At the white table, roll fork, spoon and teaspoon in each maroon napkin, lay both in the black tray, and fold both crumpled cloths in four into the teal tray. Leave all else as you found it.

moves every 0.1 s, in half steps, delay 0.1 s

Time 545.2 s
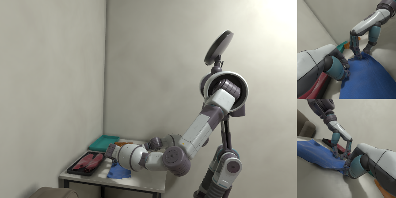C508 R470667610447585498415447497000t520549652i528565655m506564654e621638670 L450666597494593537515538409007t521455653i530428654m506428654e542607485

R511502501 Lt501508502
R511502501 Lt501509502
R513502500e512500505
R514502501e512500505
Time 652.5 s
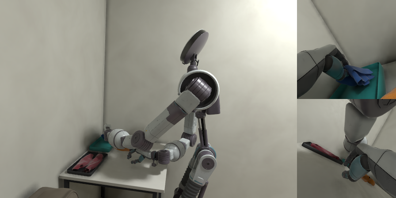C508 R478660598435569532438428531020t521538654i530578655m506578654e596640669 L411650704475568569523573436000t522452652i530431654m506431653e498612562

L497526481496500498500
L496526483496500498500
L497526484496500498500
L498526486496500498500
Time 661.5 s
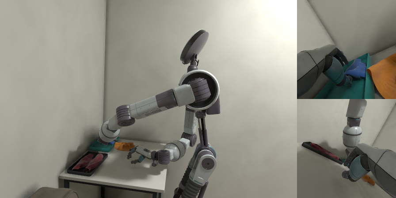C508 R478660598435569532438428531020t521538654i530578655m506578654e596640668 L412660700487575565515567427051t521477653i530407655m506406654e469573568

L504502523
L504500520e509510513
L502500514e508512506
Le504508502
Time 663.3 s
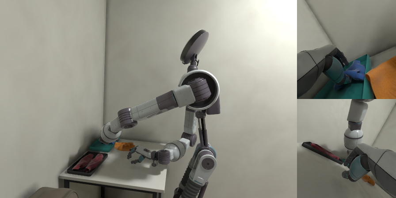C508 R478660598435569532438428531020t521538654i530578655m506578654e596640669 L413661703486574566515567427037t522471653i530415655m506412654e471578569

L502502496t500496500i500504500m500505500
L500502494t500495500i500505500m500505500
Lt500495500i500504500m500505500
L502504496t500495500i500505500m500505500
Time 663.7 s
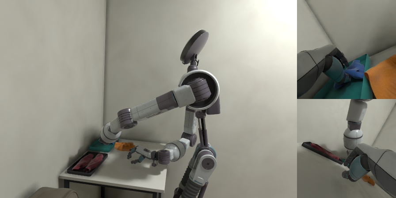C508 R478660598435569532438428531020t521538654i530578655m506578654e596640669 L414662702486574566515567427025t522465653i530421655m506420654e471578568

L502504496t500495500m500505500
L500504494t500495500i500504500m500505500
L500502494t500495500i500504500m500505500
Lt500498500i500502500m500501500
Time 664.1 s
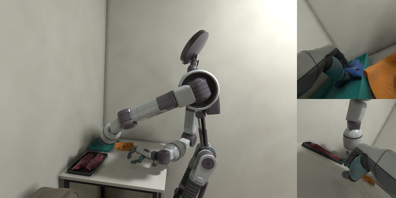C508 R478660598435569532438428531020t521538654i530578655m506578654e596640669 L414662701486574566515567427014t522459654i530426655m506426654e471578567

Lt500493498i500505498m500502499
Lt499497500i500502500m500503500
Lt499496500i500505500m500505500
Lt500498501i500502501
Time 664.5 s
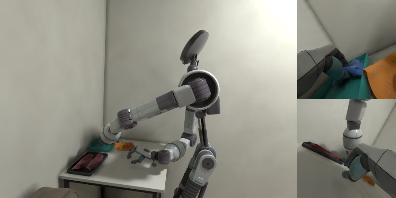C508 R478660598435569532438428531020t521538654i530578655m506578654e596640669 L414662701486574566515567427006t521456653i530430655m506429654e471578567

Lt500496500i500505500m500505500
Lt500495500i500505500m500505500
Lt500495500i500506500m500505500
Lt500494500i500507500m500505500
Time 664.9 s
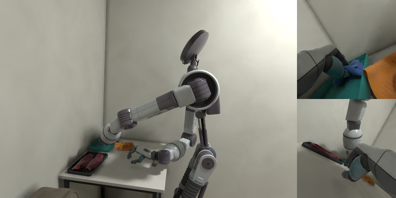C508 R478660598435569532438428531020t521538654i530578655m506578654e596640668 L414662701486574566515567427001t521454654i530432656m506433655e471578567

Lt500498499i500507499m500506500
Lt500492498m500502499
Lt501485496i499510497m501504498
Lt501479494i499512496m501505497
Lt502478493i499514495
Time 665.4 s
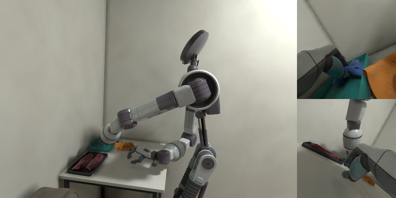C508 R478660598435569532438428531020t521538654i530578655m506578654e596640669 L414662701486574566515567427000t522455655i530435656m506435655e471578567

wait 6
L500490503493500501500
L501476507483500501500
L499460508476500502500
L502456509471500503500
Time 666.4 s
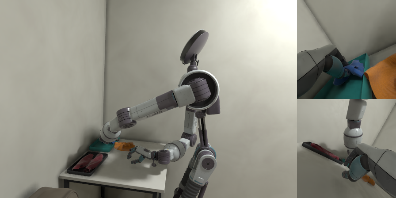C508 R478660598435569532438428531020t521538654i530578655m506578654e596640669 L414658702485580558514560421000t522455655i530435656m506435655e467571565

L502456509470500505500
L502454509468502506500
L501452507467502504500
L500452506467500504500
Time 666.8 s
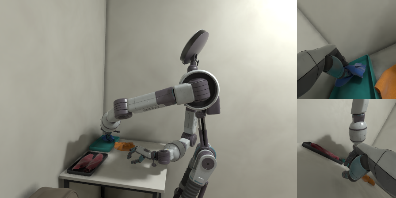C508 R478660598435569532438428531020t521538654i530578655m506578654e596640668 L414651703483589542512544411000t522455655i530435656m506435655e461553568

L500454503469500503500
L503458500469500503500
L499464498474500504500
L499476498480500501500e525410573
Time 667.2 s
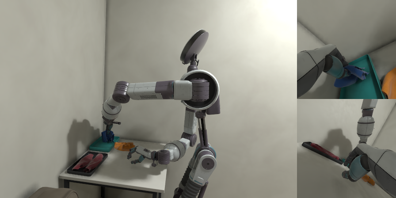C508 R478660598435569532438428531020t521538654i530578655m506578654e596640668 L414642702480595522511525404000t522455655i530435656m506435655e462527583

L500484497484500500500e524438556
L497480497486500502500e519450541
L496480495486500502500e519458534
L502488496487500500500e515470527
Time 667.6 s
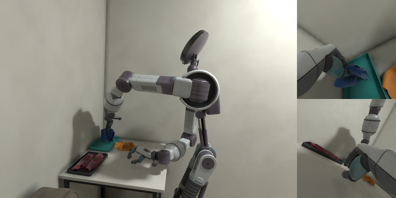C508 R478660598435569532438428531020t521538654i530578655m506578654e596640668 L413638701478597512511515402000t522455655i530435656m506435655e466517592

L502488499490500501500e509478516
L499486498490500501500e506482510
L497490497490500501500e506488508
L497488497493500501500e505488506
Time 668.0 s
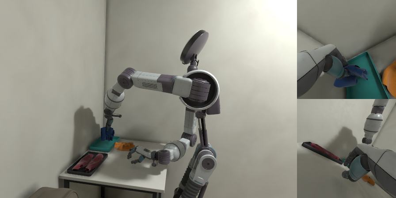C508 R478660598435569532438428531020t521538654i530578655m506578654e596640668 L414635701478597505511507401000t522455655i530435656m506435655e467513594

L499488498493498501500e505488506
L499490496490498501500e505488506
L497484497487500503500e508484512
L496482495487500503500e509482513
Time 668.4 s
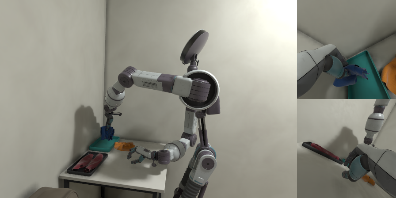C508 R478660598435569532438428531020t521538654i530578655m506578654e596640668 L413633700477597500511502401000t522455655i530435656m506435655e468510596

L500492497
hold
hold
hold
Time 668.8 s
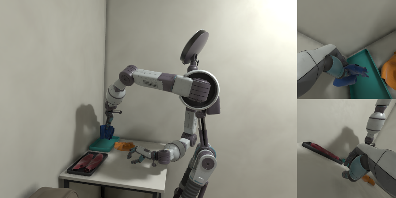C508 R478660598435569532438428531020t521538654i530578655m506578654e596640669 L413631699476597495511498401000t522455655i530435656m506435655e469509597

hold
hold
hold
hold
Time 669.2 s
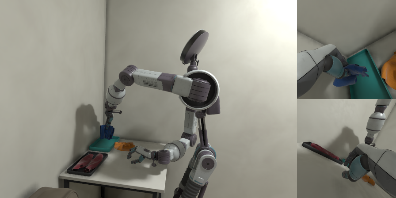C508 R478660598435569532438428531020t521538654i530578655m506578654e596640669 L413631699476597495511498401000t522455655i530435656m506435655e469509597

hold
hold
hold
hold
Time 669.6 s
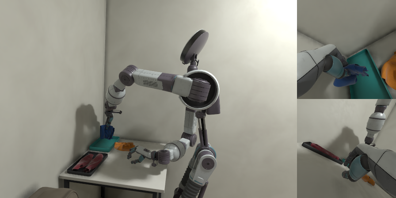C508 R478660598435569532438428531020t521538654i530578655m506578654e596640669 L413631699476597495511498401000t522455655i530435656m506435655e469509597

hold
L497500484
L494500463e486488468
L490500445e477486451
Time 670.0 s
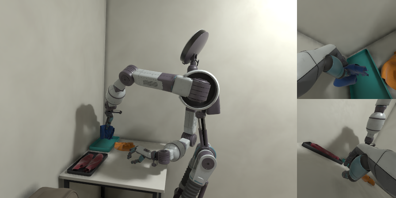C508 R478660598435569532438428531020t521538654i530578655m506578654e596640669 L413631697476597495511498401000t522455655i530435656m506435655e468508594

L491502440e475490443
L492506441e476494444
L493504448e480494452
L494508456e483498459
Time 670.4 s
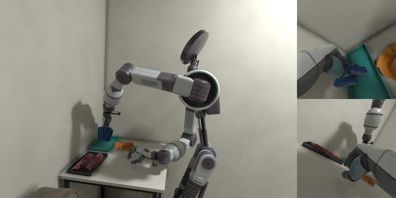C508 R478660598435569532438428531020t521538654i530578655m506578654e596640669 L411631685476597496511498401000t522455655i530435656m506435655e463506583

L496510461e486502462
L497508469e490502469
L496512474e492506478
L500524482e493518485
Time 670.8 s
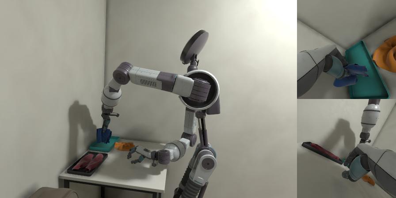C508 R478660598435569532438428531020t521538654i530578655m506578654e596640669 L410633678476597495511498401000t522455655i530435656m506435655e461506577

L501534489e494528490
L500538497e495536494
L501542504e496544501
L504542517e499548508
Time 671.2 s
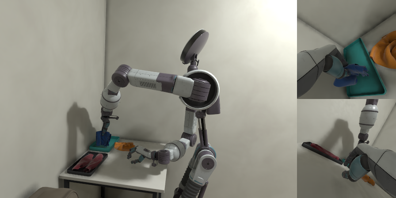C508 R478660598435569532438428531020t521538654i530578655m506578654e596640669 L410640676477597495511498401000t522455655i530435656m506435655e460514576

L506534532e502548514
L507532539e506550519
L506534537e507552520
L503528537e508550519
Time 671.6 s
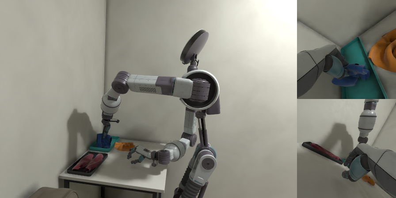C508 R478660598435570532438428531020t521538654i530578655m506578654e596640668 L412648682477597495511498401000t522455655i530435656m506435655e460524579

L506532535e507556515
L507530533e508556512
L503524531e509552511
L502518527e509544508
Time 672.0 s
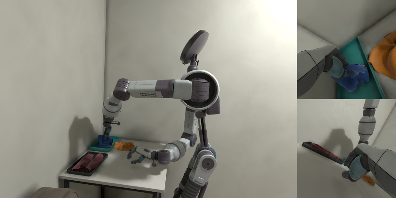C508 R478660598435569532438428531020t521538654i530578655m506578654e596640668 L412654689477597495511498401000t522455655i530435656m506435655e462536581

L503518519e507534505
L502510509e504518502
Le501504502
hold
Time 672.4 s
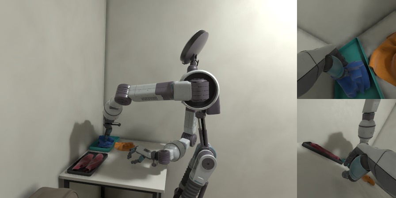C508 R478660598435569532438428531020t521538654i530578655m506578654e596640669 L413657693477597495511498401000t522455655i530435656m506435655e463541582

hold
hold
hold
L498498501
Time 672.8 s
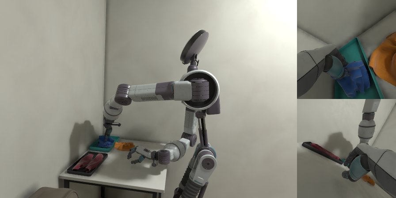C508 R478660598435569532438428531020t521538654i530578655m506578654e596640669 L413657693476597495511498401000t522455655i530435656m506435655e463541582

hold
hold
hold
L501502507e501510502
L502506514e505520503
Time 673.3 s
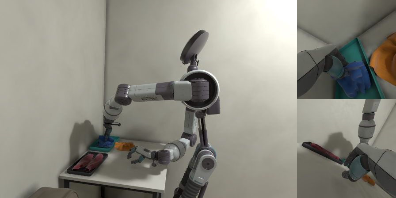C508 R478660598435569532438428531020t521538654i530578655m506578654e596640669 L412656693476597495511498401000t522455655i530435656m506435655e463541582

L504510520e509528508
L502508524e512530514
L505510527e516532515
L506516526e517538517
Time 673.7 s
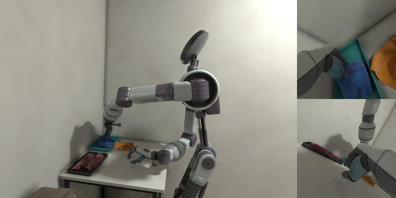C508 R478660598435569532438428531020t521538654i530578655m506578654e596640668 L413658697477597495511498401000t522455655i530435656m506435655e465548584

L502514527502500496500e519546516
L499514524504498489500e522556513
L500518521504498486500e526562515
L500516518504500486500e528554518
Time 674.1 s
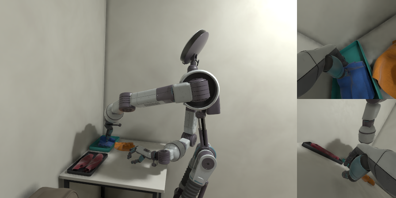C508 R478660598435570532438428531020t521538654i530578655m506578654e596640668 L414662703483598497512499401000t522455655i530435656m506435655e470559588

L502514514504500489500e527544519
L502512509503500492500e523534515
Le513518510
L501504502
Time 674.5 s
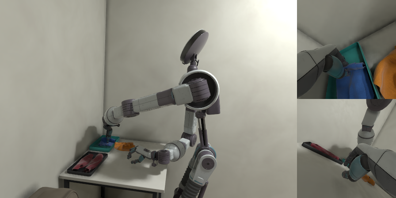C508 R478660598435569532438428531020t521538654i530578655m506578654e596639669 L414664705489599499512500401000t521454655i530435656m506435655e475566591

L501502502
hold
hold
L499502498503500497500
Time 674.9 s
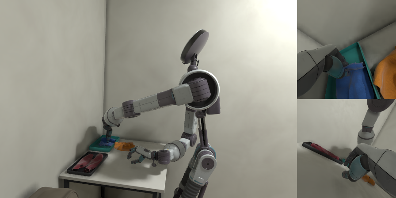C508 R478660598435569532438428531020t521538654i530578655m506578654e596639668 L414664705489599499512500401000t521454655i530435656m506435656e475566591

L499502498506500498500t501482494i499510496m500505497
L497502500507500499500t500491497i499498500m500500498e499520483
L497500503509500498500t500494499i499499500m500501499e500522484
L500502503509500498500t500499499i500496500m500498499
